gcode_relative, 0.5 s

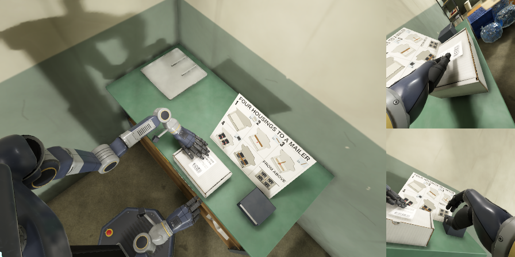R 394 -119 982, 82 3 -57, 56 -21 80, 17, tips 15 31 124, 24 62 125, 6 63 125, -10 40 66, -21 39 59. L 550 102 864, 6 -17 -98, -27 94 -18, 26, tips 56 -104 74, 26 -141 100, -2 -149 107, -17 -145 97, -40 -123 85. Base. Camera 275 -214 1906, 32 33 -89, 75 -66 2

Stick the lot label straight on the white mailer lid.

T1 G91 G1 X0.3 Y-1.0 Z-0.1 A0.0 B0.0 C0.0 S16.6
T2 G91 G1 X-47.5 Y1.2 Z20.6 A0.0 B0.0 C0.0 S28.0
T2 M100 (middle) 4.8 -9.9 -9.0
M100 (base) -0.1 -0.1 0.0
